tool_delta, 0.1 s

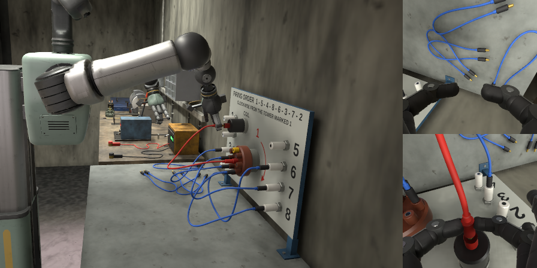R 78 282 1319, 26 89 37, -25 -31 92, 8, tips 0 -16 127, 23 77 145, 0 11 131, -23 77 145. L -178 347 1623, 29 92 -28, -25 35 91, 24, tips 0 22 129, 23 -102 129, 0 -20 130, -23 -101 131. Base. Camera 602, 1 23 97, 100 -6 0

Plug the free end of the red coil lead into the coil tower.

R495500501500500500492t500510494i500500500m500482488r500500500 L500500500500500500499t500500500i500500500m500500500r500497497 B500500500
